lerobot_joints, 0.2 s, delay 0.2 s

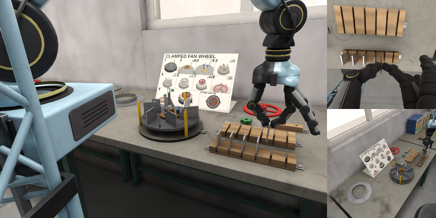R joints 41 36 -16 115 18 31 31, 405 -483 131, 0 -1 -100, -20 -98 1, 0, tips 0 -12 174, 30 107 170, 0 9 177, -30 107 170. Torso joints 609. Base. Camera -235 -378 400, 88 31 -35, 31 -95 -6
{"j1.pos": 41.0, "j2.pos": 36.0, "j3.pos": -16.5, "j4.pos": 114.9, "j5.pos": 18.5, "j6.pos": 30.8, "j7.pos": 31.0, "grip.pos": 0, "thumb_x.pos": 0.0, "thumb_y.pos": -11.7, "thumb_z.pos": 174.5, "index_x.pos": 30.3, "index_y.pos": 107.1, "index_z.pos": 170.2, "middle_x.pos": 0.0, "middle_y.pos": 9.1, "middle_z.pos": 176.8, "ring_x.pos": -30.3, "ring_y.pos": 106.6, "ring_z.pos": 170.1, "t1.pos": 608.8, "forward.pos": 0.0, "left.pos": 0.0, "turn_left.pos": 0.0}

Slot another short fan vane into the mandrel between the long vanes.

{"j1.pos": 27.9, "j2.pos": 33.0, "j3.pos": -19.8, "j4.pos": 115.7, "j5.pos": 18.5, "j6.pos": 33.9, "j7.pos": 46.5, "grip.pos": 0, "thumb_x.pos": 0.0, "thumb_y.pos": 5.2, "thumb_z.pos": 166.4, "index_x.pos": 30.3, "index_y.pos": 99.5, "index_z.pos": 174.8, "middle_x.pos": 0.0, "middle_y.pos": -18.9, "middle_z.pos": 161.1, "ring_x.pos": -30.3, "ring_y.pos": 97.6, "ring_z.pos": 174.8, "t1.pos": 608.6, "forward.pos": 0.0, "left.pos": 0.0, "turn_left.pos": 0.0}
